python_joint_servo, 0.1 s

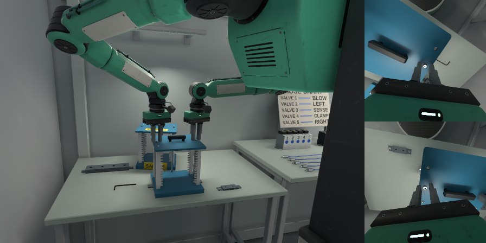R joints 60 12 -90 90 61 -84 69, 506 47 222, 0 0 -100, -19 98 0, 20. L joints 78 43 -111 102 73 -64 -105, 532 221 222, 0 0 -100, -18 98 0, 20. Torso joints 893. Base. Camera -314 464 499, 90 -38 -22, -38 -92 3
right.servo_j([1.054, 0.203, -1.563, 1.563, 1.056, -1.474, 1.197])
right.gripper.move(0.020)
left.servo_j([1.361, 0.747, -1.942, 1.777, 1.282, -1.110, -1.831])
left.gripper.move(0.020)
torso.move(0.893)
base.move(0.000, 0.000, 0.000)

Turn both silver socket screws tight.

right.servo_j([1.107, 0.202, -1.628, 1.561, 1.106, -1.422, 0.712])
left.servo_j([1.323, 0.757, -1.893, 1.777, 1.259, -1.137, -1.335])
torso.move(0.894)
